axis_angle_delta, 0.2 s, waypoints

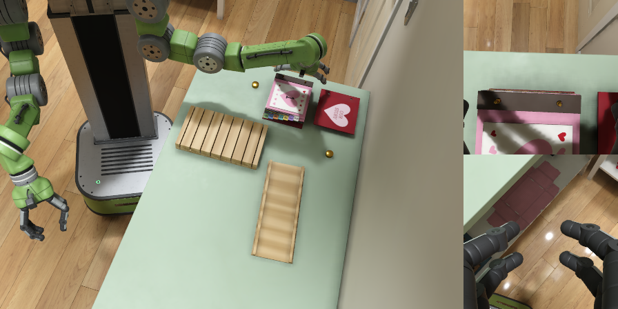R 620 -114 119, 53 18 -83, 32 -95 0, 40, tips 19 -28 146, 18 28 147, -18 28 146, -18 -28 147. L 121 682 80, -44 17 -88, 40 92 -3, 126, tips 19 85 140, 18 -86 139, -18 -85 140, -18 85 140. Base. Camera 1104 228 1219, -51 12 -85, 15 99 6

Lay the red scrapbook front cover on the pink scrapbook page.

right position: 0.0 0.1 0.0; rotation: -0.76 0.65 -0.05 0.1; gripper: 4.0; thumb: 0.0 0.0 0.0; index: 0.0 0.0 0.0; middle: 0.0 0.1 0.1; ring: 0.0 -0.1 0.0
left position: 2.3 3.7 0.7; rotation: -0.69 -0.71 0.14 6.6; thumb: 0.0 0.0 0.0; index: 0.0 0.1 0.1; middle: 0.0 0.1 0.1; ring: 0.0 -0.1 0.0
base: 0.0 0.0 0.0
